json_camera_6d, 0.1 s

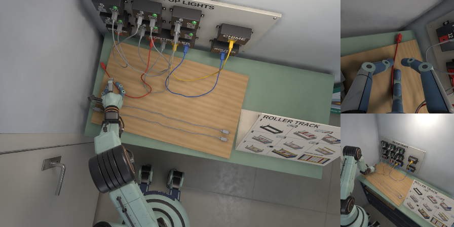R -263 -137 1134, -12 -80 59, 86 -37 -33, 21, tips 0 -17 147, 16 9 147, -17 11 147. Base. Camera 2015, 2 -8 -100
{"arm": {"position": [-0.263, -0.137, 1.134], "rotation": [-0.488, -0.471, -0.735, 0.865, -0.375, -0.335], "gripper": 0.021, "thumb": [0.000, -0.017, 0.147], "index": [0.016, 0.009, 0.147], "middle": [-0.017, 0.011, 0.147]}, "base": [0.000, 0.000, 0.000]}

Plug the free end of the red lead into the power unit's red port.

{"arm": {"position": [-0.265, -0.136, 1.137], "rotation": [-0.485, -0.472, -0.736, 0.866, -0.376, -0.329], "gripper": 0.011, "thumb": [0.000, -0.011, 0.147], "index": [0.011, 0.006, 0.147], "middle": [-0.011, 0.007, 0.146]}, "base": [0.000, 0.000, 0.000]}
